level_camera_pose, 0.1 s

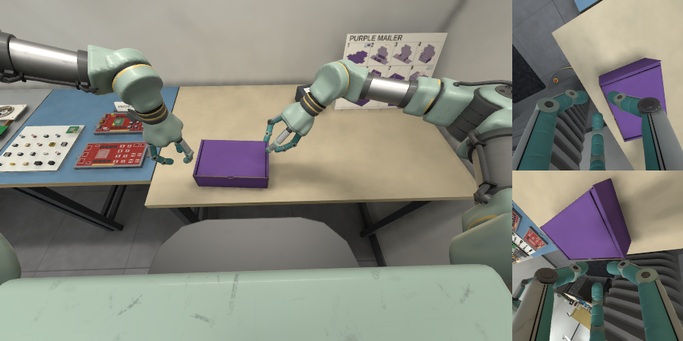R 48 454 378, -58 80 -15, 49 19 -85, 34, tips 0 -25 147, 21 12 146, -22 12 146. L -223 442 329, 0 100 0, -10 0 100, 34, tips 0 25 147, 21 -13 146, -22 -13 147. Base. Head -2 57. Camera 631, 0 85 53, 100 0 0
R512614345442580485549519415034t500500500i500500500m500500500 L444611332500600500490500600034t500500500i500500500m500500500 B500500500 E500500

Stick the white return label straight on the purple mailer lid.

R507610356419559498537548421034 Lt500500499m500500499
